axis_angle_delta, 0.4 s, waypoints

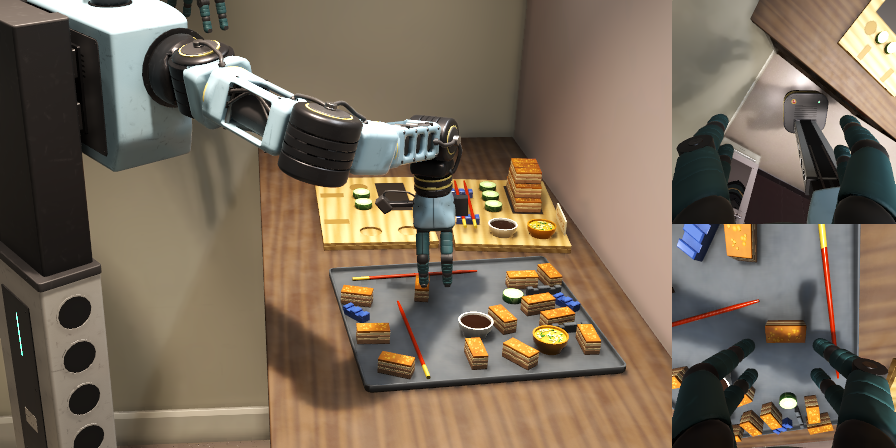R 358 -448 58, 6 -6 -100, 72 69 0, 60, tips 19 -38 131, 19 38 131, -19 38 131, -19 -38 131. L 349 218 336, 0 0 -100, 0 -100 0, 112, tips 19 66 131, 19 -66 131, -19 -66 131, -19 66 131. Base. Camera -676 -1403 789, 59 69 -43, 76 -65 2

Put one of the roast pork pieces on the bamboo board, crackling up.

right position: 0.1 0.2 -2.1; thumb: 0.0 0.0 0.0; middle: 0.0 0.0 0.0; ring: 0.0 0.0 0.0
left position: 0.0 0.0 0.0; rotation: -0.61 -0.79 0.05 0.1
base: 0.0 0.0 0.0
